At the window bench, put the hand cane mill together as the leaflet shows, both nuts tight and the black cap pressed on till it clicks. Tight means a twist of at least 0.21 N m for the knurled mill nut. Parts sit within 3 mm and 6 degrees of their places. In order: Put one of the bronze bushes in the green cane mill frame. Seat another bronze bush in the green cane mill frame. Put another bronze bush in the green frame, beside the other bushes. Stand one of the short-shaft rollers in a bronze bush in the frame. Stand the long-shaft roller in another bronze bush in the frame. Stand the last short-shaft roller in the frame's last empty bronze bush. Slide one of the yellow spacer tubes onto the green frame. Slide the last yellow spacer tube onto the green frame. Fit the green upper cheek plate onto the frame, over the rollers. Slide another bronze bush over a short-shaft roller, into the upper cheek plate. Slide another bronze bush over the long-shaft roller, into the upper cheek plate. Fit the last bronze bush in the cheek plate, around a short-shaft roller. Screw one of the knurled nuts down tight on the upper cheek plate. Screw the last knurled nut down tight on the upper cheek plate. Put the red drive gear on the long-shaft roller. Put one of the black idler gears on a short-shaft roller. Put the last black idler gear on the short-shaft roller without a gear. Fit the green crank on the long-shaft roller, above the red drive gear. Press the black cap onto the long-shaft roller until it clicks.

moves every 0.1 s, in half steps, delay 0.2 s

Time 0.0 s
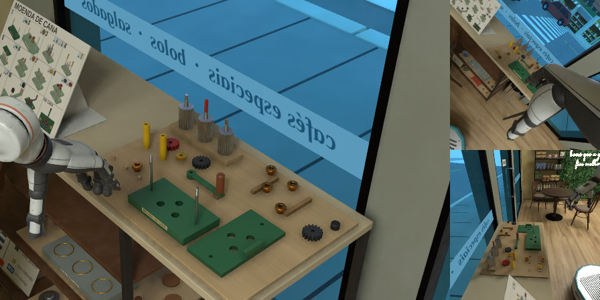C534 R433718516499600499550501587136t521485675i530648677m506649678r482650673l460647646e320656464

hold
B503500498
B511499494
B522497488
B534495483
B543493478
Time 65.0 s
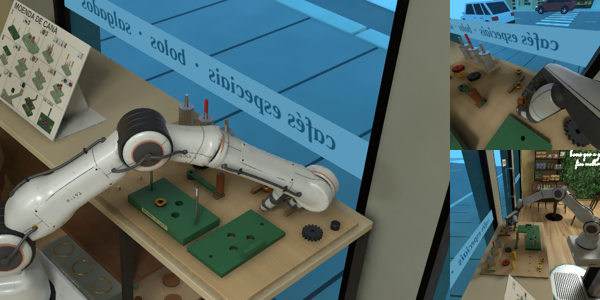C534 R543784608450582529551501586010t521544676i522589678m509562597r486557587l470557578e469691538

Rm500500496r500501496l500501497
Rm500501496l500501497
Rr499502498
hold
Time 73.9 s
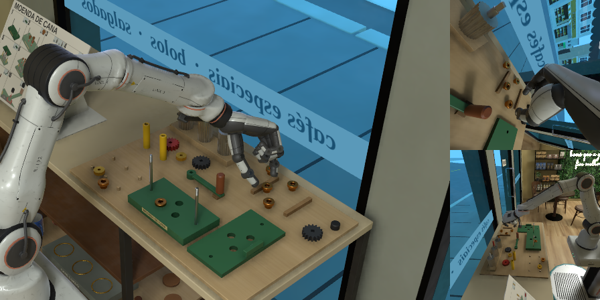C534 R538767614536584459577498564025t521534676i522600678m509562605r486557594l470556585e427664549

Rt500480503i500523503m499502527
Rt500466502i508538501m497531559
R499498498t501462498i510537497m496576563
Rt501472497i508521497m500572541
Rt500483496i505512497m503547511
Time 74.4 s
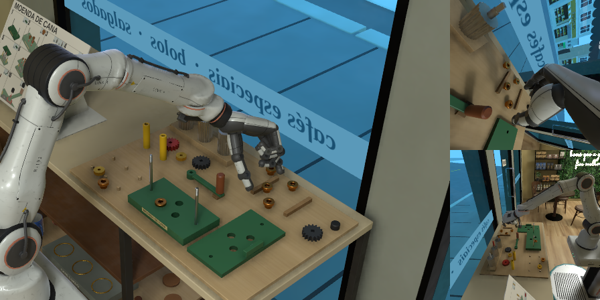C534 R538767614536584459577498564058t521515679i523623681m507565637r486557594l470556585e427664550

Rm504523500
hold
hold
hold
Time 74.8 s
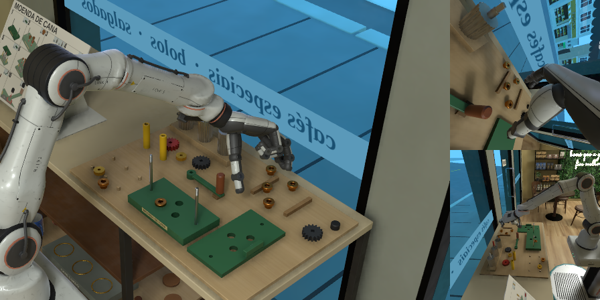C534 R538767614536584459577498564136t521485675i533648677m509644678r486557594l470556585e427664549

Rm500501500
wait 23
R505502491512498510500t500509502i500494501m500497500
R509506484522496519500t500515502i500489501m500492500
R514504479525496522500t500517501i500486500m500488500
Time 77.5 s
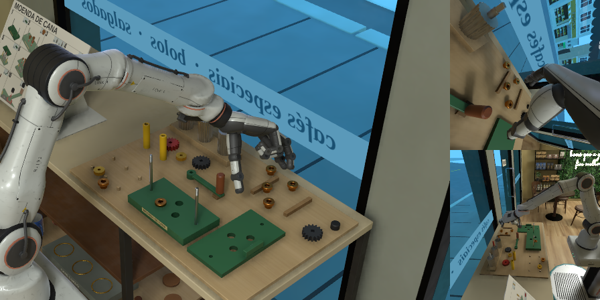C534 R538767614535585460577498564136t521485675i533649677m509649678r486557594l470556585e427664549

R513504483525498522500t500512500i501488500m500488500
R513504485523498519500t500511500i501488500m500488500
R510504486522498519500t500513500i500487500m500488500
R509504484520498518500t500515500i500488500m500488500
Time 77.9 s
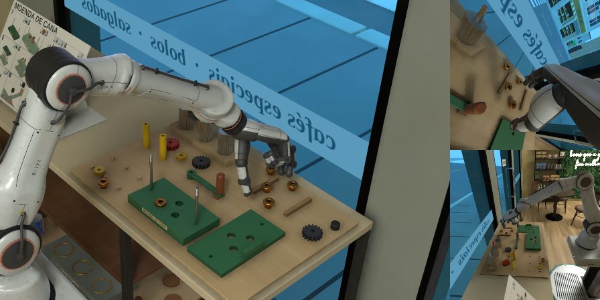C534 R540769612521595476576500565109t521504677i534632678m509635678r486557594l470556585e429663545

R511506484520496518500t500512500i500488500m500488500
R510506486520496518500t500510500i500488500m500488500
R510504486520498518500t500509500i500488500m500488500
R505504489517500513500t500508500i500488500m500488500
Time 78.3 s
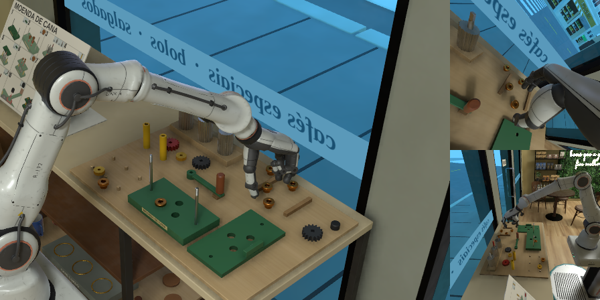C534 R541771610508599490574501567077t521520677i534616678m509620678r486557594l470556585e433664542

R504502495510500507500t500508500i500489500m500488500
Rt500508500i500495500m500489500
R499498498t500502500i500497500m500495500
Rt500503500m500496500
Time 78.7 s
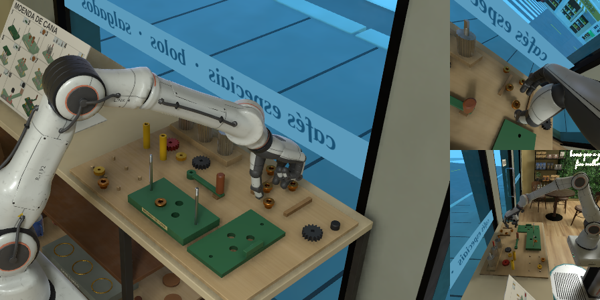C534 R542772609500600499573500568051t521530677i534601678m509604678r486557594l470556585e437665540

Rt500501500i500498500m500499500
Rt500507499i499496499m500496499r500500498l500500497
Rt500502500i500499500m500499500r499500500l500500499
Ri500501500r500500501
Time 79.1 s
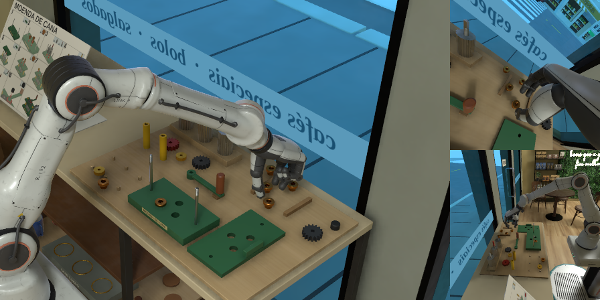C534 R542772609500600499573500568044t521533677i534599678m509599678r486557594l470556585e437665540

R498498499l500500501
Rt500499500
Rt500499500
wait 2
R496520499t500504500i500497500m500497500
R497544497t500505500i500496500m500495500
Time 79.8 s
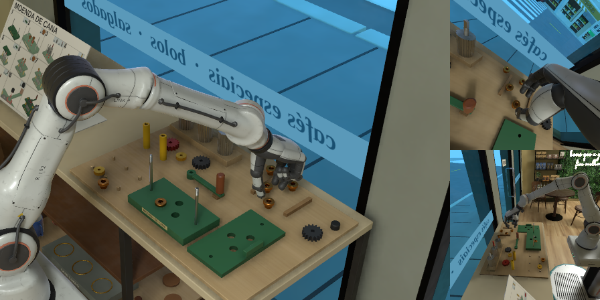C534 R542772609500600499573500568043t521535677i534599678m509598678r486557594l469556584e437665540

R499550498t500505500i500496500
R499536498t500504500i500496500m500495500
R496520499t500504500i500496500m500495500
R498510499500500500500t500504500i500496500m500495500
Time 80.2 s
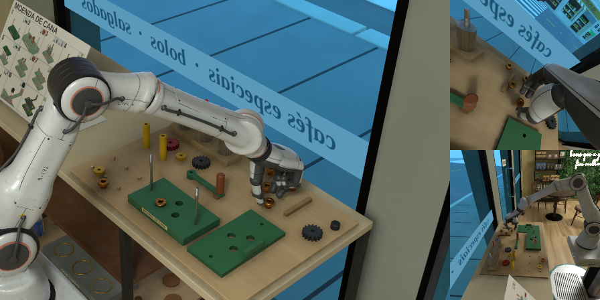C534 R542780609500600499573501568034t521539677i534595678m509594678r486557594l469556584e439667541

Rt500504500i500496500m500495500
R499498498t500504500i500496500m500495500
Rt500499500i500496500m499500500
Ri500495500m500500499
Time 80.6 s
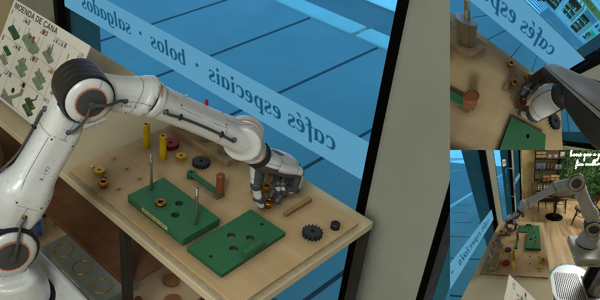C534 R542783609499600499573501568025t522543677i534590678m509589678r486557594l469556584e441667542

Ri500495500
Rt500509498i499499499m500495499r500500499
Rt501515496i499498498m500493498r500500496l501501496
Rt501513497i499499499m500495499
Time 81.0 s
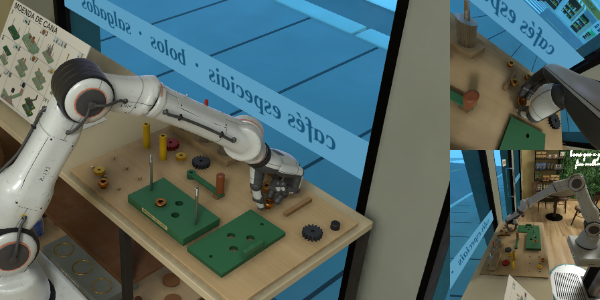C534 R542783609500600499573501568024t521541677i534586678m509588678r486557594l469556584e440667542

R498494499t501513497i499495499m500494498r500500496
R498470499500498500500t501514496i499494498m499492497r500500496l501501497
R492444498500494500500i499493498r499500496l501501497
R464430487499486498500t501515496i499493498r499500496l501501497
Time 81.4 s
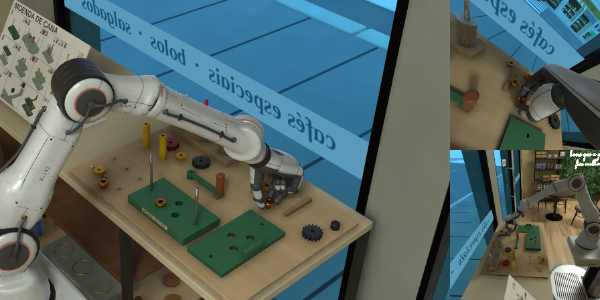C534 R542782609500600499573501568021t522545676i533588678m509587678r486557590l470557580e440667542

R432432478497476497500i499492498r500501496l500501497
R409436471497468497500t502514496i499491497m500494497r500501496l500501497
R399442468497464497500t502516496i498489497m500492497r500501496l500501497
R397446467497464497500t502517495i498489496m500492496r499501497l500501497
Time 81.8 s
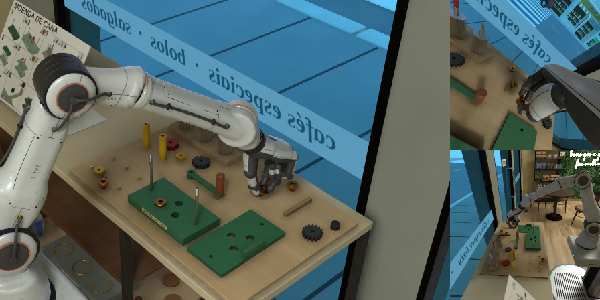C534 R535770606502600498566500575018t521547676i534588678m508585678r486557585l470558577e431662537

R397446467497466497500r500501497
R395446467496466499500r500502498
R396450465496466499500l500500499
R392456464494462498500
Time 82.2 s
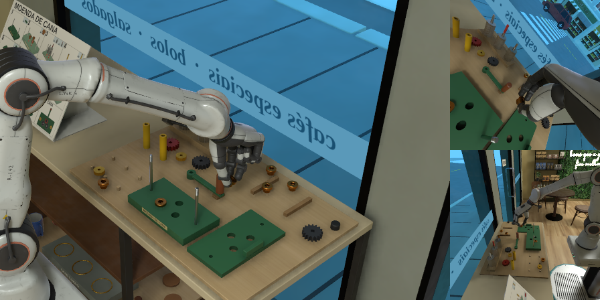C534 R513757600508600497544499590017t521547676i534587678m509585678r486559581l469559573e411656527

R392472464495458496500t503516495r499502499
R409514469496462499500
R432560476498468501500
R462590487498474501500
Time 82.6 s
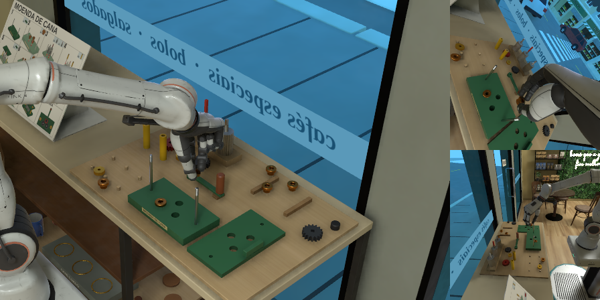C534 R491748592514599498518500598017t521547676i534587678m509585678r486560579l469559572e391655518

R487598496499480502500
R498578499499488502500
R501552498
R499530498
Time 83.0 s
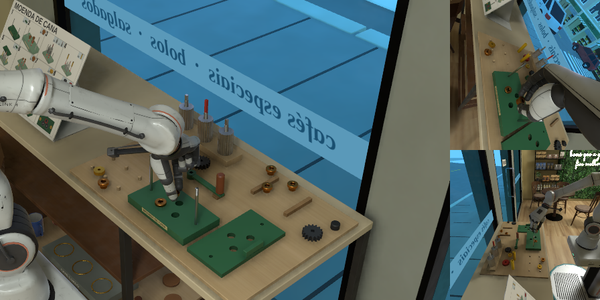C534 R481764589515599500498501600017t521547676i534587678m509585677r485561579l469559572e392655518

R499518498
R501510498
hold
R500500500
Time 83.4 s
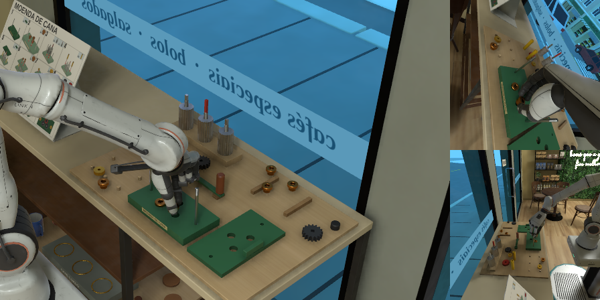C534 R481773589515599500496501600017t521547676i534587678m509585677r485561579l469559572e397655520

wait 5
R501500498
hold
Rt504516496m500491496
R500498500
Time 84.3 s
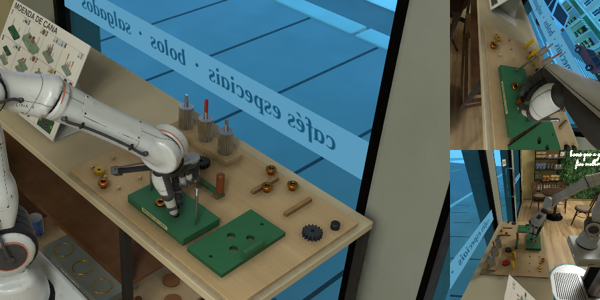C534 R481774589515599500496501600017t521547676i534587678m509585677r485561579l469559572e398655521

hold
hold
R504504499504498499500t502514496i498491498m500493497
R509508498506498500500t502511497i498493498m500495497
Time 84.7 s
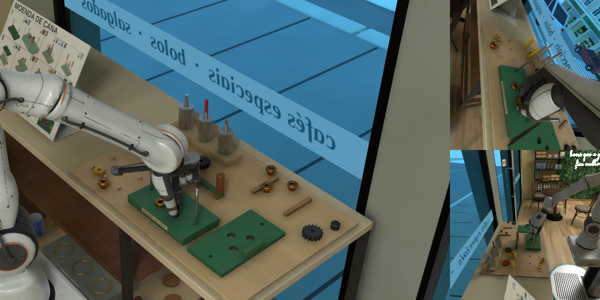C534 R481774589515599500496501600018t522547677i534587677m509584677r485561579l469559572e398655521

R507510498
R502506501t501511497
R496504499
R496502499
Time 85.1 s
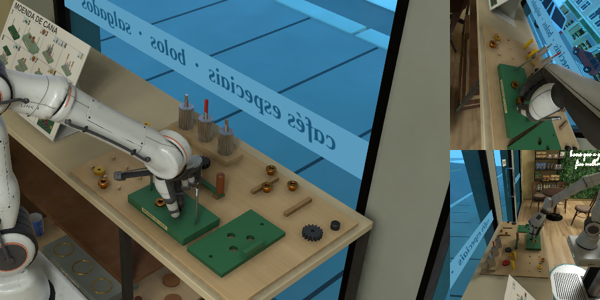C534 R483775590515599503495498600018t523546677i533588678m509585677r485561579l469559572e400655522

R500502500500500508500
R504502499499500516500
R506504500499500516500t502513496m499494497
R504504499500500513500t502515496i499491498m499493497
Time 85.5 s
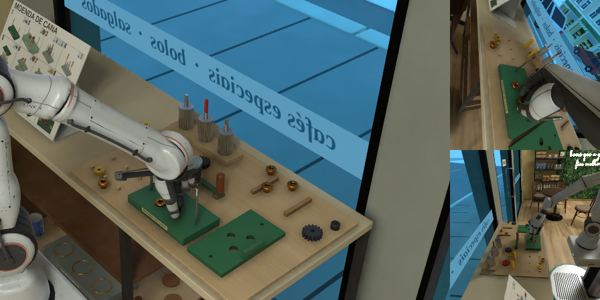C534 R482776590511599503495498600019t522546677i533587678m509585677r485561579l469559572e401655522

R504504499499500510500t503516495i499490497m499492496
R504504499499500510500t503517495m500491496
hold
hold
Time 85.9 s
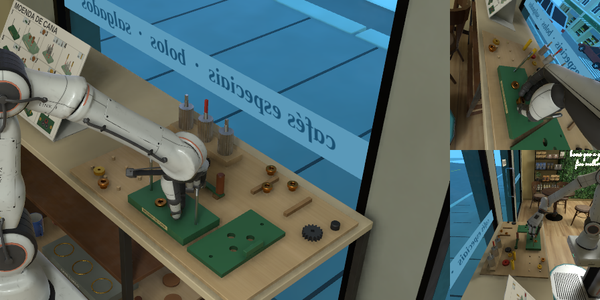C534 R483776589503600502495498600018t521547676i534587678m508585677r485561579l469559572e408655525

R498504499
hold
Rt503512497i498492498m500493497
R499500498t501504499i499497499m500498499
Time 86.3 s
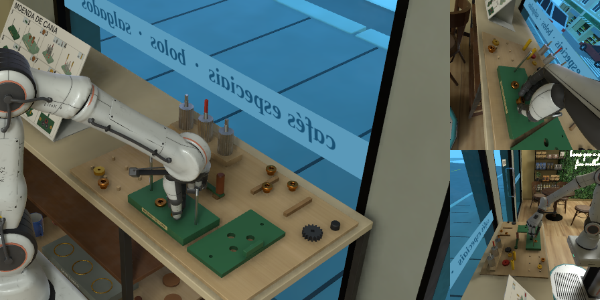C534 R483777590500600502495498600018t521547676i534587678m509585677r485561579l469559572e410655525

R499498498t500499500i500501500m500501500
Rt500499500i500501500m500501500
R498500499t501498500i500502500m500502500
Rt501498500i500502500m500503500
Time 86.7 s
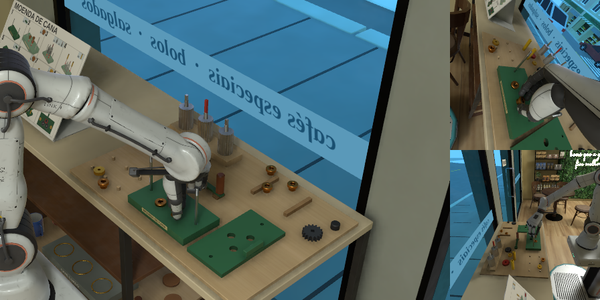C534 R483776590500600502495498600020t520546676i534589678m509586677r485561579l469559572e410655525

Rt501495500i500505500m500506500r500499502l500499502
Rt500495500i500503500
Ri500502500m500504500r500497508l501497507
Rr500498505l501499504
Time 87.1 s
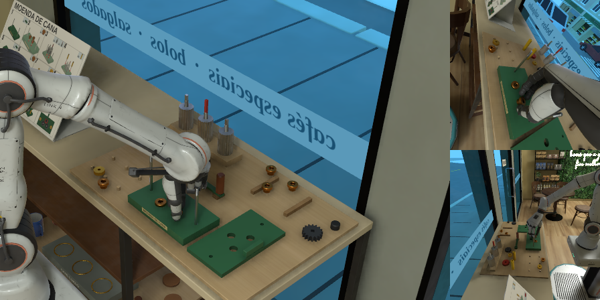C534 R483777590500600502495498600028t521542676i534592678m509591677r486561580l468559573e410655525

Rr500498509l501498508
Rr500499507l501499506
Rr500499506
Rr500500503l501500502
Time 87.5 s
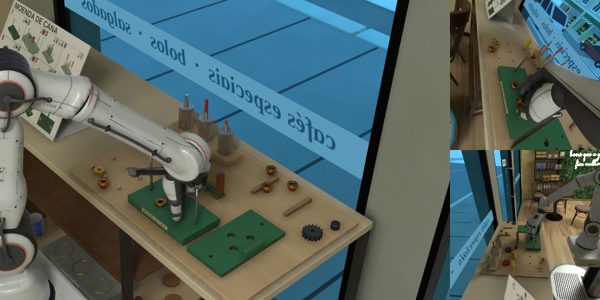C534 R483777590500600502495498600032t521540676i534593678m509593677r486558589l469556580e410655525

R499496498t500497501i500503500m500503501l501500501
R499482498t500494501i500505500m500506501r500500501
R498468499i500505500m500505500
R500466500499500502500
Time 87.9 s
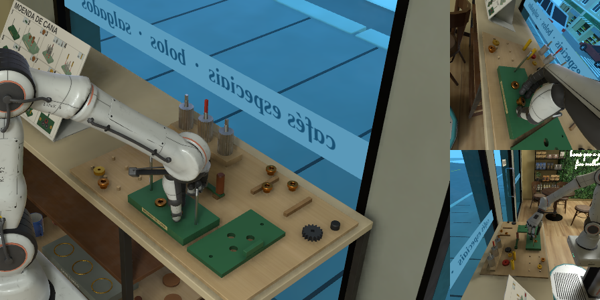C534 R483776589500600502495498600035t521538677i534595678m509595678r486557593l470556584e409655525

R498474501498500501500
R498480501496500501500
R496480501
R498486499498500501500
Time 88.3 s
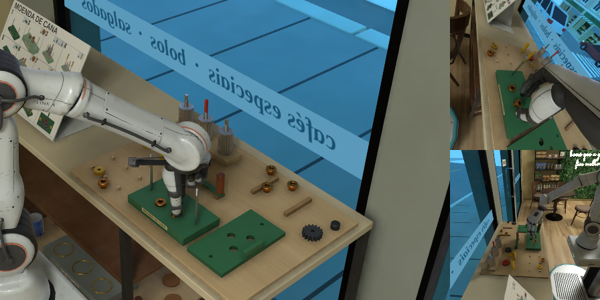C534 R483770590500600501495499600043t521534677i534599678m509599678r486557594l470556584e406655524

R498494499
hold
hold
hold
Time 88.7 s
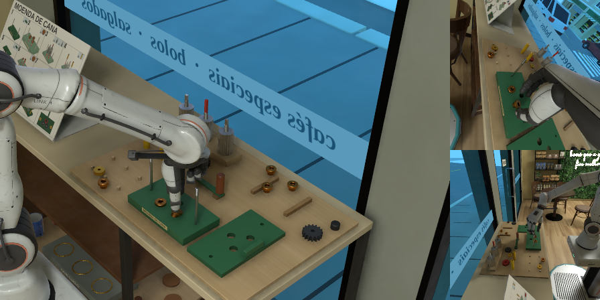C534 R483767590499600499495501600043t521534677i534599678m509599678r486557594l470556584e405655523

R507508512
R515516525
R519520533
R514518529
R508520517
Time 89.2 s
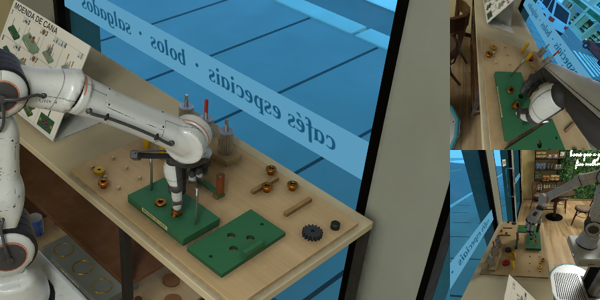C534 R484769592499600499495501600043t521534677i534599678m509599678r486557594l470556584e408655525

R498522506
R491514502
R487502502
R485498502t502501499
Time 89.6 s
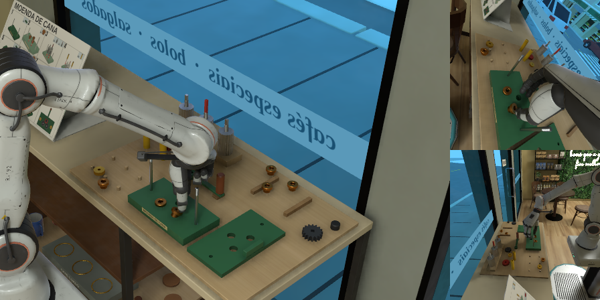C534 R486774597499600499495501600044t520534677i534599678m509599678r486557594l470556584e413656528

R485500502
R487500502t505503499
R487500502t506504500
R489500501t507506500
